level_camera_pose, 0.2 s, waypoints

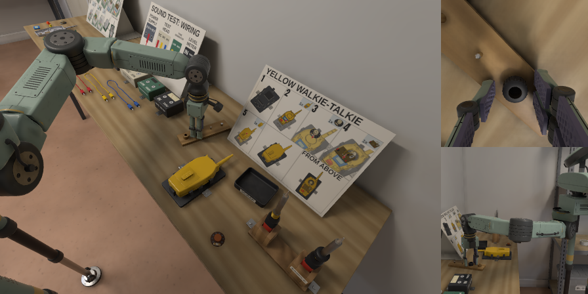R -46 594 611, 0 100 0, -27 0 -96, 43. Base. Camera 1407, 5 75 66, 100 -6 0
R488648403500600500473500404043 B500500500

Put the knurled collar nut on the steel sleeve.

R488648403500600500473500404003
